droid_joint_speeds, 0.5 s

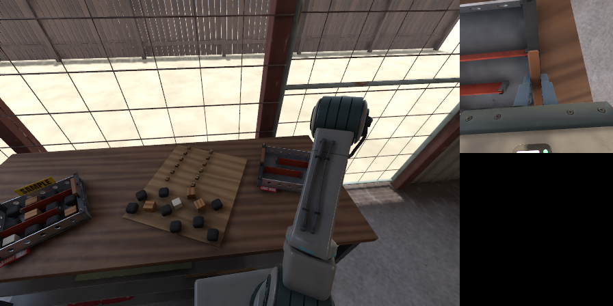R joints 26 44 -16 82 14 56 -26, 541 -353 954, 0 0 -100, -34 -94 0, 14. Torso joints 547. Base. Camera 6 139 1565, 73 -10 -68, -13 -99 0

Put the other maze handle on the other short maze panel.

[0.00, 0.00, 0.00, 0.00, 0.00, 0.00, 0.00, 0.74, 0.000, 0.000, 0.000, 0.000]
